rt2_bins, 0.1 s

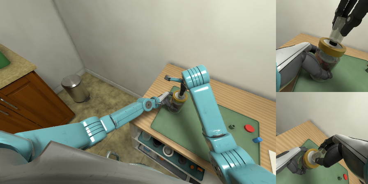R 515 -114 185, 2 0 -100, 94 -33 2, 25, tips 14 25 124, 24 66 125, 6 65 124. L 515 -111 61, 1 -87 -50, -100 -1 0, 73, tips 15 -4 125, 21 -91 125, 4 -92 125. Base. Camera 107 19 642, 59 15 -79, 25 -97 0

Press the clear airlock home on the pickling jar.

0 128 128 132 128 128 128 226 128 128 128 128 128 128 128 128 128 128 128 128 128 128 128 102 128 128 128 128 128 128 128 128 128 128 128 128
